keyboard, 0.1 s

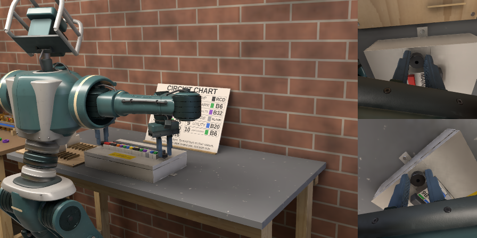R -70 487 1521, 0 100 0, -89 0 -46, 28. L -347 489 1723, 0 100 -1, 80 0 60, 24. Base. Camera 569, -1 23 97, 100 3 0

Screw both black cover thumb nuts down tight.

R> d1 w2 q11 z10 L> d1 w1 e7 z15
